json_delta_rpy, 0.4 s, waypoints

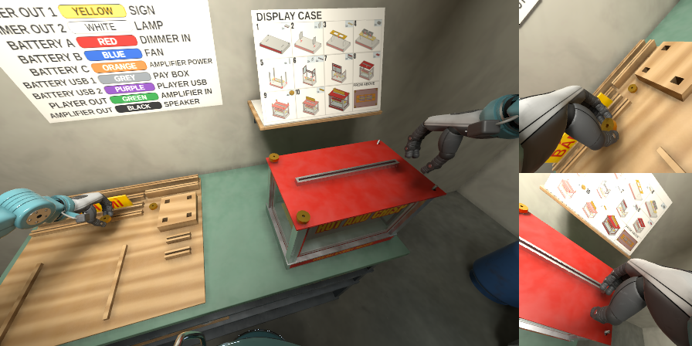R 439 -360 371, 0 0 -100, 100 0 0, 36, tips 15 21 124, 21 72 125, 4 72 126. L 448 504 112, -4 1 -100, -99 -14 3, 22, tips 15 -27 124, 21 -65 125, 4 -65 125. Base. Head 0 45. Camera 120 0 644, 71 0 -70, 0 -100 0

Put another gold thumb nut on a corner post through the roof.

{"right": {"thumb": {"thumb_x": 0.1, "thumb_y": -0.2, "thumb_z": 0.0}, "index": {"index_x": 0.0, "index_y": -0.7, "index_z": 0.0}, "middle": {"middle_x": 0.0, "middle_y": 0.1, "middle_z": 0.0}}, "left": {"position": {"x": 17.8, "y": -139.4, "z": 57.0}, "rotation": {"roll": -1.1, "pitch": -0.5, "yaw": -9.8}, "grip": 0.08, "thumb": {"thumb_x": 1.6, "thumb_y": -13.8, "thumb_z": -3.4}, "index": {"index_x": -0.4, "index_y": 8.2, "index_z": -2.5}, "middle": {"middle_x": 0.2, "middle_y": 5.6, "middle_z": -1.9}}, "head": {"pan": 0.1, "tilt": 0.0}}
